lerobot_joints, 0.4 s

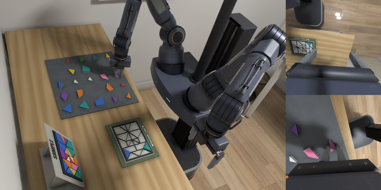R joints 3 32 -3 130 -50 23 -32, 336 -225 21, 0 1 -100, -96 29 0, 21. L joints 10 1 -22 95 -17 74 -28, 330 461 273, 0 0 -100, 0 100 0, 110. Torso joints 535. Base. Camera 824 749 1000, -40 -57 -71, -89 42 16
{"right_j1.pos": 3.5, "right_j2.pos": 32.4, "right_j3.pos": -3.4, "right_j4.pos": 129.8, "right_j5.pos": -50.3, "right_j6.pos": 23.4, "right_j7.pos": -32.1, "right_grip.pos": 19, "left_j1.pos": 9.6, "left_j2.pos": 0.8, "left_j3.pos": -22.1, "left_j4.pos": 95.3, "left_j5.pos": -17.4, "left_j6.pos": 73.9, "left_j7.pos": -28.3, "left_grip.pos": 100, "t1.pos": 535.1, "forward.pos": 0.0, "left.pos": 0.0, "turn_left.pos": 0.0}

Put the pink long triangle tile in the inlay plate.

{"right_j1.pos": 3.8, "right_j2.pos": 30.9, "right_j3.pos": -2.2, "right_j4.pos": 130.1, "right_j5.pos": -48.9, "right_j6.pos": 24.9, "right_j7.pos": -33.2, "right_grip.pos": 9, "left_j1.pos": 9.7, "left_j2.pos": 0.8, "left_j3.pos": -22.1, "left_j4.pos": 95.3, "left_j5.pos": -17.4, "left_j6.pos": 73.9, "left_j7.pos": -28.4, "left_grip.pos": 100, "t1.pos": 535.1, "forward.pos": -0.1, "left.pos": 0.0, "turn_left.pos": 0.0}
